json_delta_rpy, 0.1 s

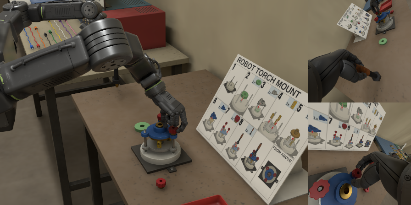R 555 -98 123, -1 1 -100, 72 -70 -1, 32, tips 12 14 104, 20 58 105, 6 59 105, -9 34 55, -18 33 50. L 462 361 190, 0 0 -100, -76 65 0, 15, tips 13 -24 105, 18 -53 106, 3 -50 105, -10 -45 102, -23 -46 92. Base. Camera 260 -1041 715, 22 86 -46, 97 -25 -2

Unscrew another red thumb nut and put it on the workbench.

{"right": {"grip": 0.20, "thumb": {"thumb_x": 0.9, "thumb_y": -1.3, "thumb_z": 0.0}, "index": {"index_x": 0.0, "index_y": -1.2, "index_z": -0.1}, "middle": {"middle_x": 0.0, "middle_y": -1.3, "middle_z": -0.1}}, "left": {"grip": 0.00}}
